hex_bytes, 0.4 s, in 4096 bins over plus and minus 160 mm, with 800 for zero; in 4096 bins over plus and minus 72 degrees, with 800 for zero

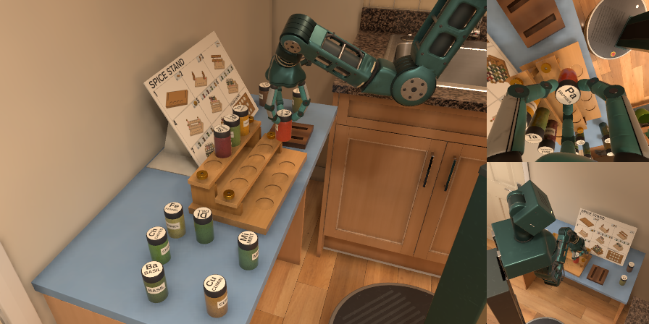R 91 515 946, 0 100 1, 25 1 -97, 36, tips 0 -26 152, 23 13 152, -23 13 152. Base. Camera 680, -2 57 82, 100 3 0

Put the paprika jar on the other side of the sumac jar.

4ADB5072E7FC7FA751DA0800800800800800800800800800800800800
